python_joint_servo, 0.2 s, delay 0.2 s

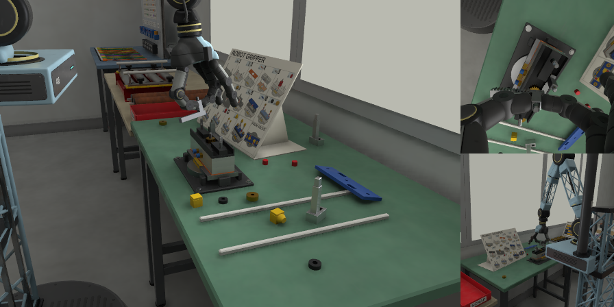R joints -10 19 -16 139 12 16 -49, 505 -46 171, 11 -4 -99, 84 54 7, 6, tips 0 -17 157, 30 96 176, 0 12 159, -30 95 176. Torso joints 605. Base. Camera 371 -1009 423, 20 91 -36, 98 -21 1
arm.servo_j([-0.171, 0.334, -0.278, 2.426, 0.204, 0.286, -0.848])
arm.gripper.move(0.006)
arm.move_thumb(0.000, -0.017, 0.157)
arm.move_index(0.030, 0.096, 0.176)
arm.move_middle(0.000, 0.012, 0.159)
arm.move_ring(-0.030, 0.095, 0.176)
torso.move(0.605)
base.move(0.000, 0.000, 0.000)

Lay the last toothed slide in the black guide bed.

arm.servo_j([-0.212, 0.355, -0.368, 2.421, 0.386, 0.288, -0.515])
arm.gripper.move(0.000)
arm.move_thumb(0.000, -0.010, 0.153)
arm.move_index(0.030, 0.095, 0.176)
arm.move_middle(0.000, 0.001, 0.153)
arm.move_ring(-0.030, 0.094, 0.176)
base.move(0.000, 0.000, 0.001)
